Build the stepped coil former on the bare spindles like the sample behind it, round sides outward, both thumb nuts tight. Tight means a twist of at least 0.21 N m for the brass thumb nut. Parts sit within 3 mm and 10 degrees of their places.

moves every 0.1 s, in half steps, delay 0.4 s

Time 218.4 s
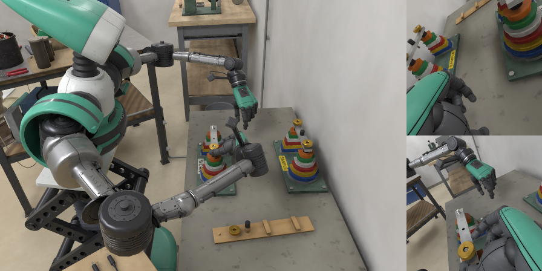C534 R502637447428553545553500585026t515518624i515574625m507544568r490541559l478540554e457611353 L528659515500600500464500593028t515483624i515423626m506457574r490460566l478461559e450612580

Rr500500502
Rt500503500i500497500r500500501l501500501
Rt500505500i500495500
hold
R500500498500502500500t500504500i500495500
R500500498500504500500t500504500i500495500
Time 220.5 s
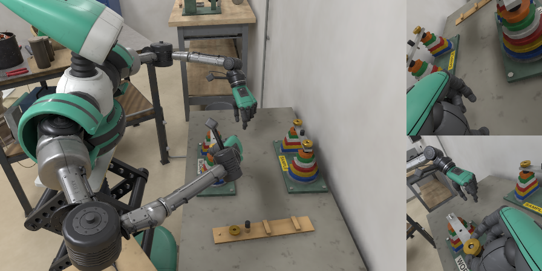C534 R499637447447554566578500563009t511532622i516568625m506544567r490540560l479541554e445609345 L527659514500600500464500593028t515483624i515423626m506457574r490460566l478461559e450612580

R504500501500512498500t512543476m500501498r499501499l500501499
R504500501500518500500
R504500501502514500500
Rr500502499
hold
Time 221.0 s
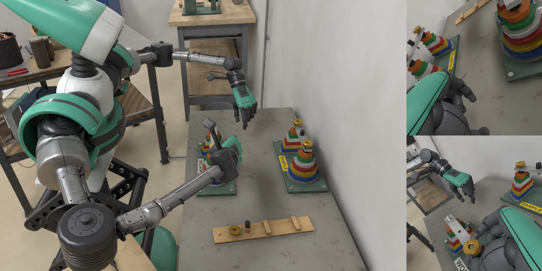C534 R499637447448553567579500561009t512532622i516568625m506544564r490541557l479541552e443609344 L527659514500600500464500593028t515483624i515423626m506457574r490460566l478461559e450612580

hold
Rt507524491i504470489 L498500484
R506498503t499500500i500499500r500499500 L495500464
Rt500499500i500501500 L491500437
R506498499t501500500i501503500 L488498417
R509488489t501501499i500503500 L486492397
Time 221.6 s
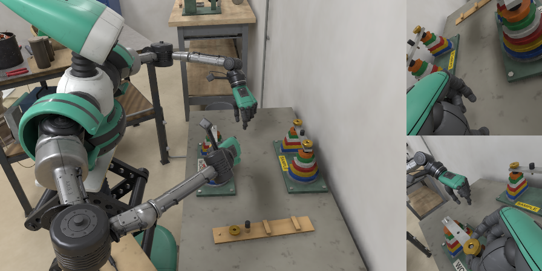C534 R499637447453553570583500556009t511532622i516569625m506545563r490543556l478541551e441608343 L527659514500600500464500593028t515483624i515423626m506457574r490460566l478461559e450612580

R515476476t505499501i500501500m500499512r500498510l501498508 L483486391e547500461
R529474448498498498500t505504500i500494499m500499511r500498509e493486495 L482480387
R542480422493492495500t505514498i502482496m500499507r500500506l500499505 L483474389500500500500
R551486402484480486500t504528491i504471490m500500498r500501498l500500498 L483470389
R550496396473466480500t501498501i500501501m500500502r500500501l500500501 L481470390
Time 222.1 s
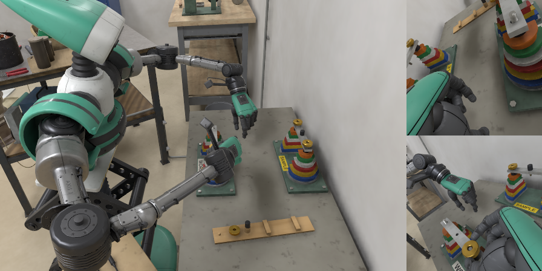C534 R500636447454553571584500555015t510527623i515571625m506545563r490542556l478541551e440608342 L525658497500600500464500593028t515483624i515423626m506457574r490460566l478461559e456614575

R548500394468456472500t499485504i498514504m500500502r500500502 L483470389
R544506395467452468500r500500502l500500502e552486527 L485474389
R542508393468450462500m500500501r500500502l500500501e546484526 L483482389
R537512392470450460500t500497500r500500501e542486524 L480490388
R537514390474450457500e533488522 L482498387
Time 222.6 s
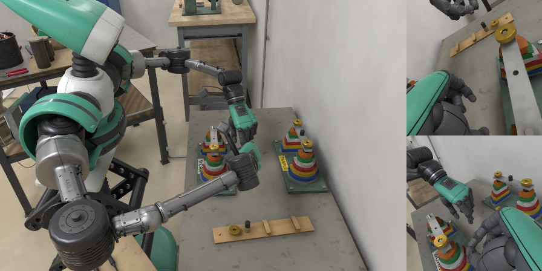C534 R509632429451562562578499562000t516542620i517553621m506543571r490541563l479540557e443605343 L522653470500600500464500593028t515483624i515423626m506457574r490460566l478461559e470613561

R537512390478448457500e527488520 L482506387
R535514388483450454500e522494515 L482516387
R534514392488452455500e514492512 L482522387
R527514405490458459500e513494508 L483528389
R524512422493464467500 L483532393e496500402
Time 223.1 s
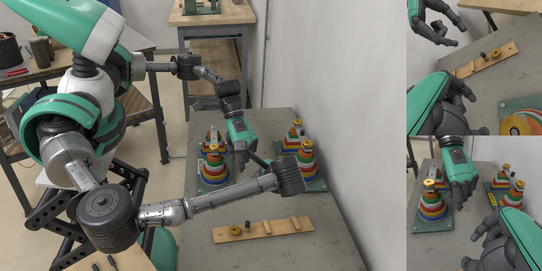C534 R522635396461590519542499591015t515526624i515568625m506543574r490540566l479539559e453602349 L517648438499600500464500593028t515483624i515423626m506457574r490460566l478461559e480611538

R516508443497474476500 L485532405e492486410
R511504464498484484500 L489526421e489486423
R506502483497492492500 L494520442e488494443
L495516462
L500506482
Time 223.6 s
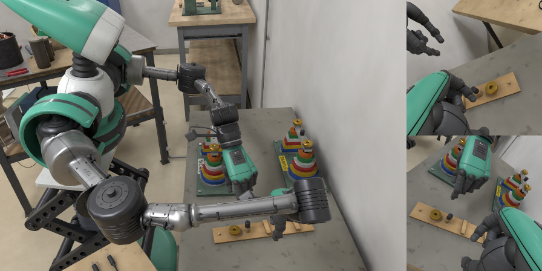C534 R532639370493600501503499600015t515526624i515568625m506543574r490540566l479539559e457601353 L513654409499600500464499593028t515483624i515423626m506457574r490460566l478461559e483611512

R500498502500500500500
R498498500 L500498500500500500500
hold
hold
L504514501
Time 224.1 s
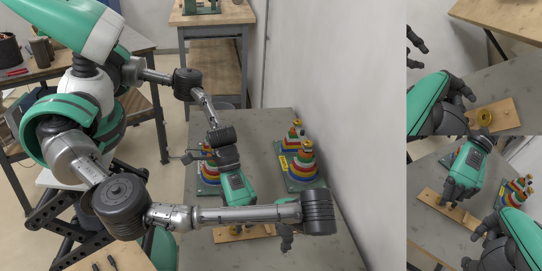C534 R534640365500600500495500600015t515526624i515568625m506543574r490540566l479539559e458601354 L511659394500600500464500593028t515483624i515423626m506457574r490460566l478461559e480609498

L510526501
L508534501
L504530499t500498500i500504500
L500526500t500495500i500506500
L500518500
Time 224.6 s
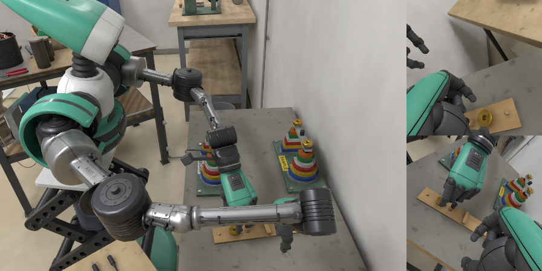C534 R534640365500600500495500600015t515526624i515568625m506543574r490540566l479539559e458601354 L512660394500600500464500593028t515483624i515423626m506457574r490460566l478461559e480610498

Lt500496500i500506500
Lt500497500i500506500
Lt500497500i500501499
Li501505499
Lt501494499i501509498m500500498r500500498l501500499
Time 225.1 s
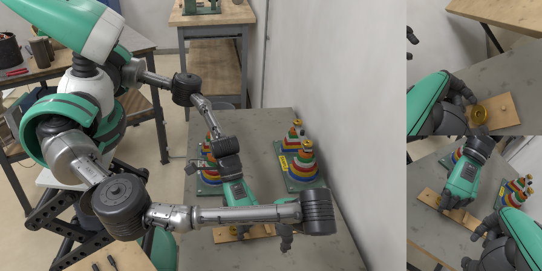C534 R534640365500600500495500600015t515526624i515568625m506543574r490540566l479539559e458601354 L513667394500600500464500593023t515480624i515427626m506457574r490460566l478461559e479614497

Lt501493498i501509498m500500497r500500497l501500498
Lt501492498i501510498m500500497l501500497
L500496500t501491498i501509498m500500497r500500497
L500486500i501509498m500500497r500500497l500500498
L498478500t500490498i501510497m500500497l500500498
L498476500t500488498i501511497m500500497r500499497l500500498
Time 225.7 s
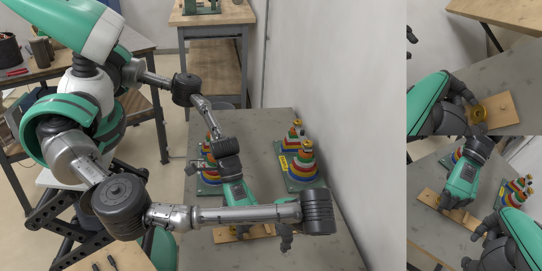C534 R534640365500600500495500600015t515526624i515568625m506543574r490540566l479539559e458601354 L513667394500600500464500593015t515476624i516434625m506457572r490460564l479461558e479614497

L500476500t501486497i502512497m500500497l500499498
L500484500t501485496i502513496m500500497r500499498l500499498
Lt501484496i502516495r500499498
Lm500499498l500499498
L500498500
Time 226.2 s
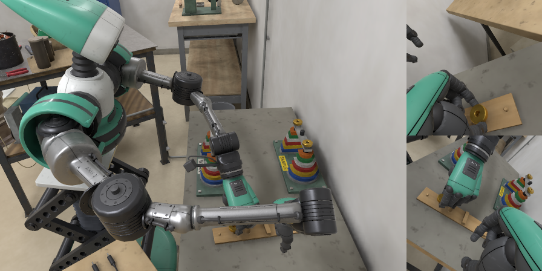C534 R534640365500600500495500600015t515526624i515568625m506543574r490540566l479539559e458601354 L513664394500600500464500593013t515475624i515436624m506457567r490460560l479461555e479612497

L498496502t502484496m500499498r499499498
L497482508
L497464521500498500500
L494444545500488500500e517466552
L493430570500474500500
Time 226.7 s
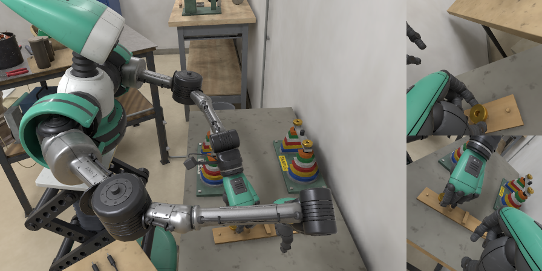C534 R534640365500600500495500600015t515526624i515568625m506543574r490540566l479539559e458601354 L513662394500600500464500593013t515474624i515436625m506456564r491459558l478459552e480612497

R497500508 L491426584500454500500
R492504517500498500500 L488428590500436502500
R487508524500494500500 L489432592502426502500
R484510530500488500500 L489436592502422502500
R479512539500482500500 L489442596502420502500e498454541
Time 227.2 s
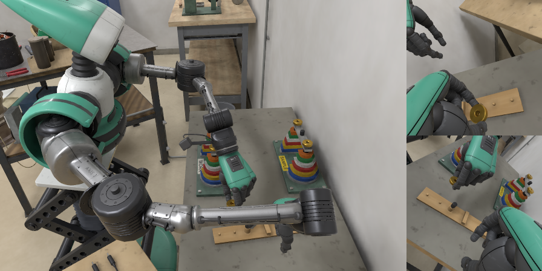C534 R534640365500600500495500600015t515526624i515568625m506543574r490540566l479539559e458600354 L512651403500600500456500590013t515474624i515436625m506456563r490458556l478459552e483605508

R478514547500474500500 L488450601502420502500e495454539
R473518556500468500500 L488458605502420500500e493462537
R472518560502464500500 L489466607502420500500e493472535
R470518561502464500500 L487478611502420502500e489462536
R473520556500466500500 L485490611502422502500e479432537
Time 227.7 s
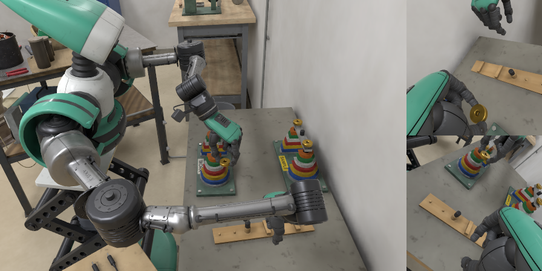C534 R530643373500600500485500599015t515526624i515568625m506543574r490540566l479539559e456602352 L508633429500600498408501539013t515474624i515436625m506456563r490458556l478459551e484594524

R477516550500470500500 L487500611502422500500e471414540
R479512541500474502500 L487508611502422500500e465418535
R482508533500480502500 L489516598502428502500e468434529
R487508524500486500500 L491518582502440502500e472450518
R492504517502490500500 L494514557502456502500e477458509
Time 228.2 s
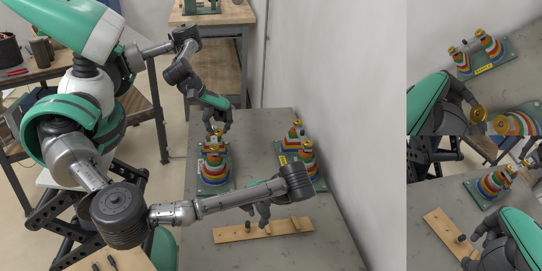C534 R523647386501600500458500591015t515526624i515568625m506543574r490540566l479539559e456605352 L505627454501600498403500477013t515474624i515436625m506456563r490458556l478459551e480583535

R495504511500494500500 L495512537502470502500e482466502
R499500506500496500500 L499506518e490480497
hold
hold
L500498500
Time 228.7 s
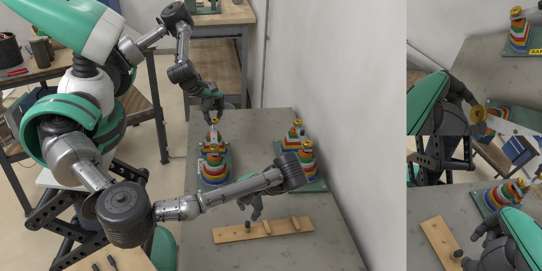C534 R519650395500600500443500582015t515526624i515568625m506543574r490540566l479539559e458606354 L502631478502600498432500427013t515474624i515436625m506456563r490458556l478459551e473567542

hold
L498502500
L498504498500498502500t501485496m500499500r500499499l500499499e497488492
L496506499e495484491
L495504497e493482493
L496510499e497494494
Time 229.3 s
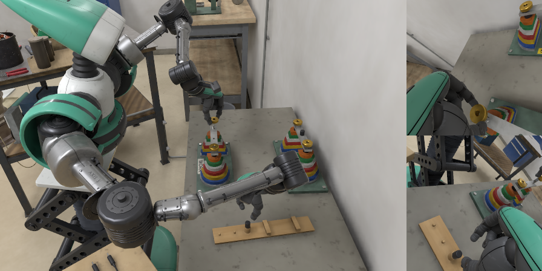C534 R519650395500600500442500581015t515526624i515568625m506543574r490540566l479539559e459606354 L502632479502600499435500424013t515474624i515436625m506456563r490458556l478459551e471565542

L500510500
L500510500
L500510500
L500508500
L500504500500504500500
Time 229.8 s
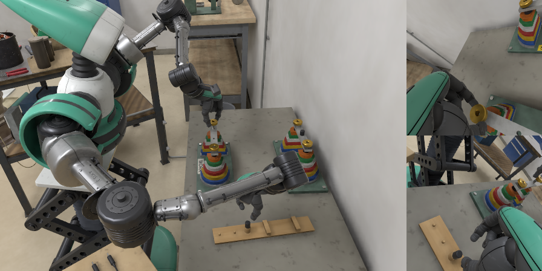C534 R519650395500600500442500581015t515526624i515568625m506543574r490540566l479539559e458606354 L501634479501600499435500424014t515474624i515436625m506455563r490457556l478458551e470562540

L500502500500524500500
L500500500500548500500
L502498500498576500500
L502500500498600502500
L500500500498612500500
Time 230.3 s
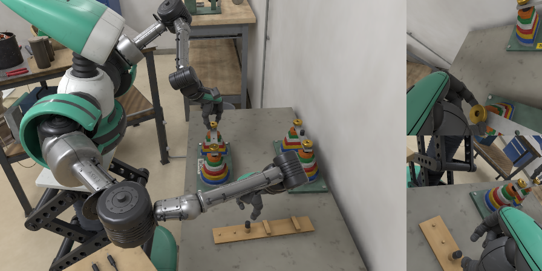C534 R519650395500600500442500581015t515526624i515568625m506543574r490540566l479539559e458606354 L501636479501600499433500425014t514474624i515435625m506455563r490457555l478458551e471563540

L500498498498614500500e448542604
L500498498498612500500
L498498498498608500500
L498498498498602498500e461544556
L500498498498596498500
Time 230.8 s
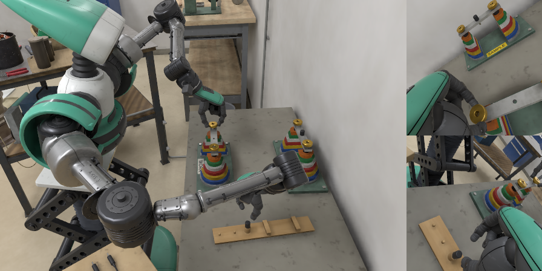C534 R519650395500600500442500581015t515526624i515568625m506543574r490540566l479539559e458606354 L501636479499600499400499496014t515474624i515436625m506455563r490457555l478458551e464568558

L498498498498592500500
L498498498498592500500
L500498498498594500500e527556492
L498498500498600500500e543564476
L498498500498610500500
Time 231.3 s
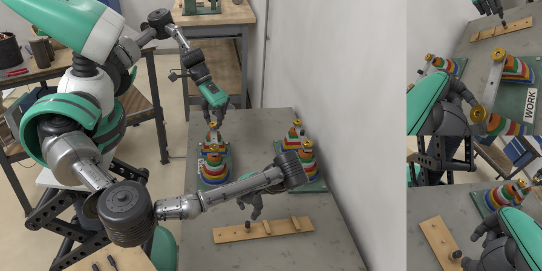C534 R519650395500600500442500581015t515526624i515568625m506543574r490540566l479539559e458606354 L501636479499600500430499571014t515474624i515436625m506455563r490457555l478458551e454579575

L498498500498614498500
L498498500500614498500
L498498500500614498500e561504419
L498498500500616498500
L498498502500614498500e548490413
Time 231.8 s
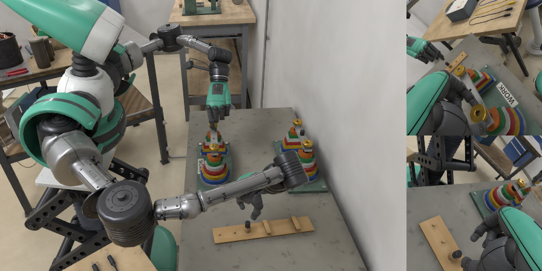C534 R519650395500600500442500581015t515526624i515568625m506543574r490540566l479539559e458606354 L501637479498600501520500598014t515474624i515435625m506455563r490457555l478458551e461592571

L500498502500614500500t499485497i503517495e540486412
L500498502502614500500e530464413
L500498502502612498500e516436423
L500498502502594498500e504428439
R498500500 L500498502502570498500e498442456
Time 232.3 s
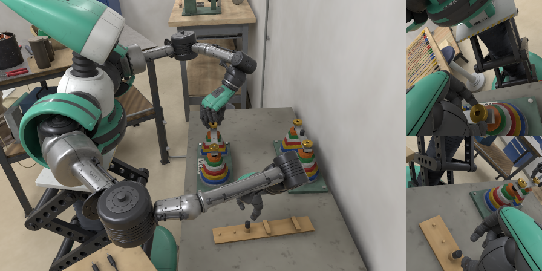C534 R519650395500600500442500581015t515526624i515568625m506543574r490540566l479539559e458606354 L501637479500600500594500534014t516474624i515435625m506455563r490457555l478458551e476594552

L500500502502538498500
hold
L500498502500502500500
hold
hold
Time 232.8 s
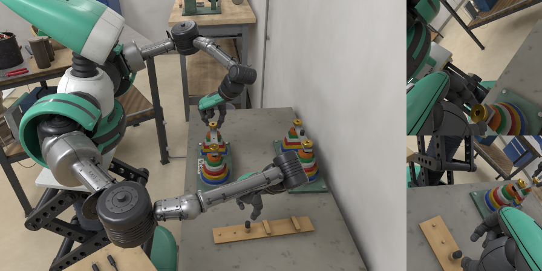C534 R519650395500600500442500581015t515526624i515568625m506543574r490540566l479539559e458606354 L500636479500600501589500455013t515473624i515435625m506455563r490457555l478458551e480581534

L502498500500504500500t501488497i502514496e497490496
L502496502t501496499i501505499e495480495
L502498500500484500500t500501500i500499500e492476501
L502500500500458500500t500502500
L502500500500428500500t500502500i500499500
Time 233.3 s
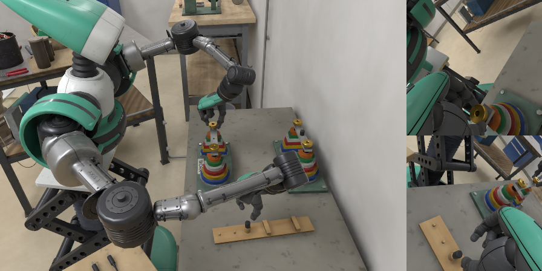C534 R519650395500600500442500581015t515526624i515568625m506543574r490540566l479539559e458606354 L500636479500600501588500452013t514473624i515435625m506455563r490457555l478458551e480581534

L500500502500408500500t500503500i500499500
L500500500500398500500t500505500i500496500m500500501r500500501l500500501
L500498500500396500500t501506500i500493499m500501505r500502504l500502504e471498579
L498498500500394500500t501504500m500502507r500503505l500501503
L498498500500394500500i500497500m500502508r500502506l501501504e453490583
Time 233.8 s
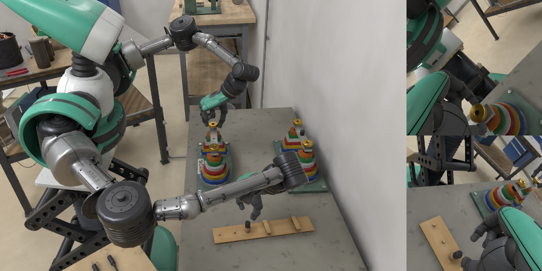C534 R519650395500600500442500581015t515526624i515568625m506543574r490540566l479539559e458606354 L501636479500600501599500486017t514475624i515431626m506455563r490457555l478458551e479578536

L500498500498396500500m500500506
L500498500498396500500m500500504l501502504e441480573
L498502500500394500500i500501500r500500502l501501504
L498500500500394500500m500500502r500500502l501501503
L498496500500398498500r500500502l500500502
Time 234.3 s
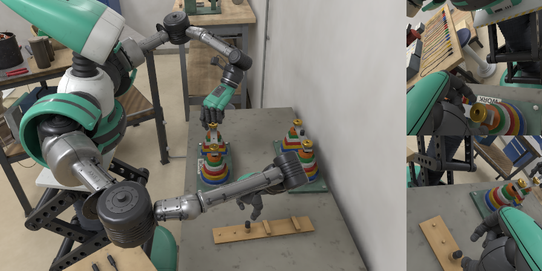C534 R519650395500600500442500581015t515526624i515568625m506543574r490540566l479539559e458606354 L501636479500600501570499572025t515481624i515425625m506457571r490460561l478459555e471578555

L498498500500400498500r500500502e444440516
L498498498500408500500
L500498498500418500500e456398460
L500500498502424500500
L500500500502428500500e464406428
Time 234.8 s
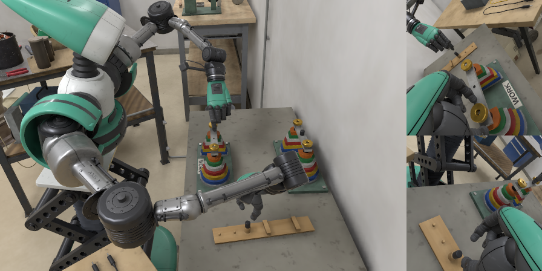C534 R519650395500600500442500581015t515526624i515568625m506543574r490540566l479539559e458606354 L501636479500600500484500599025t515481624i515425625m506457574r490460565l479461559e456572570

L498500502500432500500e481448448
L500500502500432500500e502484473
L502498500502420500500e530506482
L500500498502404500500e555524476
L502498498500396498500e572534466
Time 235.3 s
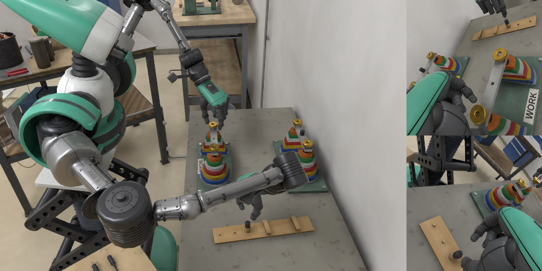C534 R519650395500600500442500581015t515526624i515568625m506543574r490540566l479539559e458606354 L501636478500600500424500565025t515481624i515425625m506457574r490460566l478461560e445548559

L502498498500394498500e580542453
L500498500500394500500
L498500500502396502500t501498500i500502500
L498498498502416502500t501495500i500505500
L496500499502440502500t500495500
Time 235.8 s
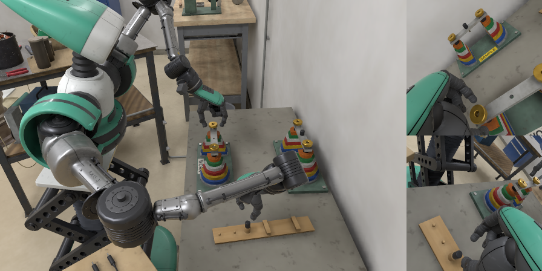C534 R519650395500600500442500581015t515526624i515568625m506543574r490540566l479539559e458606354 L501636478500600500400500501025t515481624i515425625m506457574r490460566l478461560e453550552

L498500500500464502500t500495500i500505500
Lt500496500i500505500
L500500500500514500500t500496500i500505500
L498500500500542500500t500496500i500505500
L498500500500574500500t500498499i500503499
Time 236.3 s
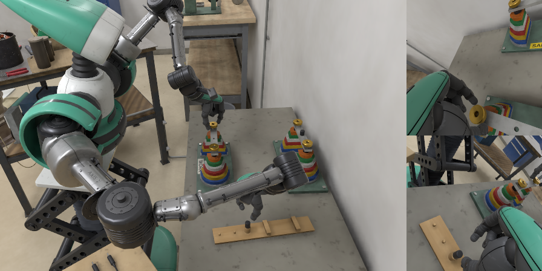C534 R519650395500600500442500581015t515526624i515568625m506543574r490540566l479539559e458606354 L501635478501600500432500427019t515477624i515430625m506457574r490460566l478461560e464552536

L498500502498598502500t500491497i501510497m500500498r500500499l501500499e470514593
L498500502498612502500t500483495i502517494m500500497r500500497l501500497
L498500500498614500500t501477493i504522492e459540613
L500500500498612498500m500500497r500500497
L500498500498608498500t500478493i503521493m500500497r500500497l501500497e462554588
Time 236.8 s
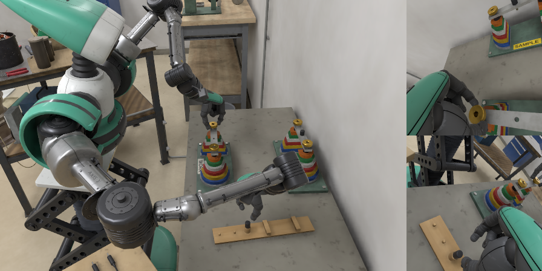C534 R519650395500600500442500581015t515526624i515568625m506543574r490540566l479539559e458606354 L501636478500600500411500454014t516474624i515433626m506457574r490460566l478461560e463553541

L500498500498600500500m500500497
L502498502498590500500m500500497r500500497
L502498502496586501500m500500497r500499497l500500498e497566539
L502498502496586501500e514584528
L502498502496588501500m500500497r500499498l500499498e527592517
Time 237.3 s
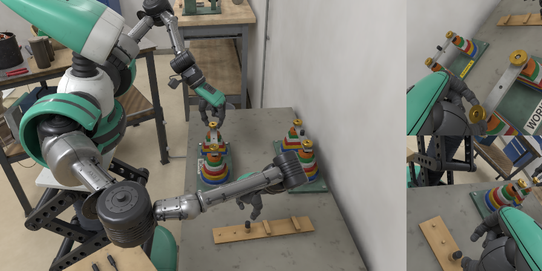C534 R519650395500600500442500581015t515526624i515568625m506543574r490540566l479539559e458606354 L501636478500600501409499541012t516473624i517435625m506456570r490460562l479461556e454563567

L504498501498594500500e538580495
L504500501498602500500m500500497r500499498
L504500499498610500500
L502498500498614500500t499479493m500499498l500499499e562520437
L502498500498616500500t498479493r499499499
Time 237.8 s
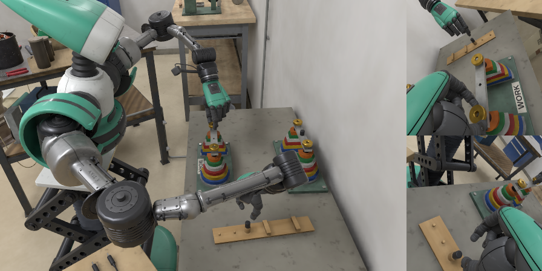C534 R519650395500600500442500581015t515526624i515568625m506543574r490540566l479539559e458606354 L501636479500600501472499596012t517473624i515435625m506456565r490459558l479460553e455581575

L502498500498616502500e563506413
L504500499500616502500
L502500498500616500500e548490407
L502498498500614500500
L502498498502614500500t498480494i504523492r500499500l500499500e527474416
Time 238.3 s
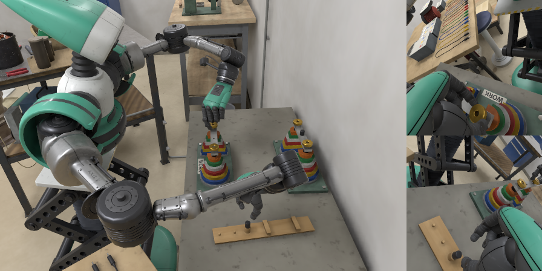C534 R519650395500600500442500581015t515526624i515568625m506543574r490540566l479539559e458606354 L501637479501600500565499576012t517472624i515434625m506455562r490458556l479459551e469591563

L502500498502602500500e514448425
L500498498502578500500e502440445
L500498498502552502500t499489497i502513496e497456464
L500500498500528502500t501499500i500501500l500501500
L500500498500502500500t501500500i500499500r500501500
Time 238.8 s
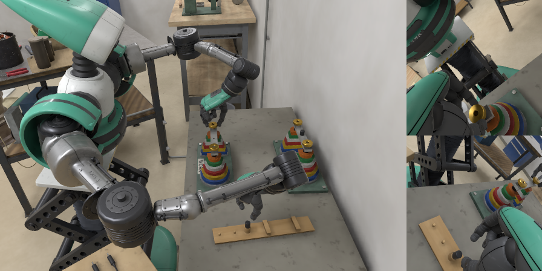C534 R519650395500600500442500581015t515526624i515568625m506543574r490540566l479539559e458606354 L501637479501600500599499484012t516472624i515434625m506455562r490458556l478458551e480589542

L499498496500474500500t501501500i500498500
L500498498500442500500t500502500i500498500e494500527
L500500500500412500500t500502500i500498500
L500500500500394500500t499506500i500494500m500501504r500501502l501501502e479498568
L500498500500388502500m500502507r500501506l501501503
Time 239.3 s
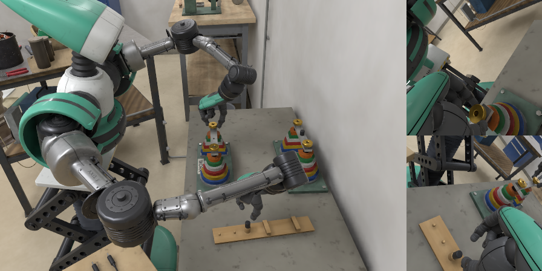C534 R519650395500600500442500581015t515526624i515568625m506543574r490540566l479539559e458606354 L501636479500600500591500458015t516474624i515432626m506455562r490458556l478459551e480580534

L498498500500386502500i500496500m500502508e461496586
L498498500500386500500t499502500i500499500m500500506l501501505
Re500496500 L498498500500386500500m500499505r500500502e441484587
L500498502500384500500r500500502l500501504
L500498500500384500500r500500502e431472570
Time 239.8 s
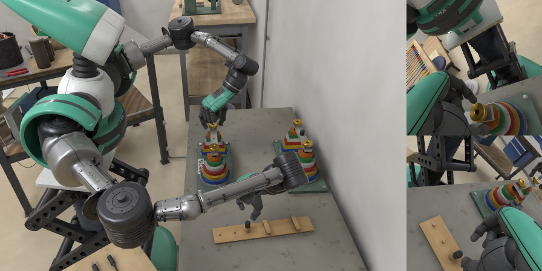C534 R519650395500600500442500581015t515526624i515568625m506543574r490540566l479539559e458606354 L501637479500600501592500539023t516479624i515426626m506457567r490459560l478460554e476581547

L500498500500386498500m500500501r500500502l500500502
L498498500500392498500r500500502e436446533
L498498498498404498500
L498498498498414498500e453414482
L498500500500422500500e463412465
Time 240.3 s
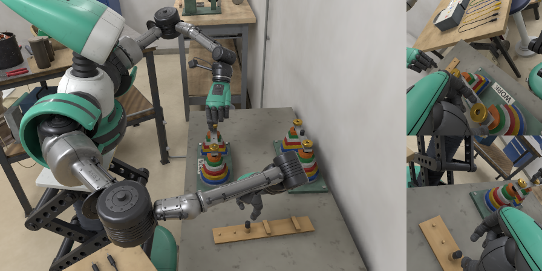C534 R519650395500600500442500581015t515526624i515568625m506543574r490540566l479539559e458606354 L501637479499600501514499599024t515480624i515425626m506456573r490459564l478461559e461576567

L500498500502426500500e475432463
L500500500502430500500e492464471
L500500500500426500500e509488479
L500498500500414500500e531506479
L500498498500404500500e554520468
